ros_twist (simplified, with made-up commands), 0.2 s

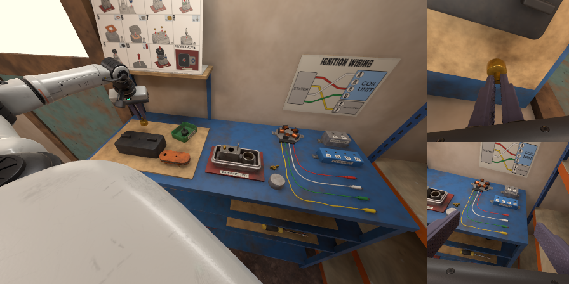R 382 -254 358, 73 47 -50, 56 -82 5, 128. L 349 714 102, 21 34 -92, -84 54 1, 10. Base. Head 42 43. Camera 132 55 494, 54 49 -68, 67 -74 0

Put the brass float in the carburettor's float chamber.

right_twist: {linear: {x: 0.000, y: 0.000, z: 0.000}, angular: {x: 0.00, y: 0.00, z: 0.00}}
right_gripper: {position: 0.128}
left_twist: {linear: {x: 0.072, y: -0.230, z: 0.050}, angular: {x: -0.15, y: 0.07, z: -0.32}}
left_gripper: {position: 0.007}
cmd_vel: {linear: {x: 0.000, y: 0.000}, angular: {z: 0.00}}
head: {pan: 0.00, tilt: 0.00}
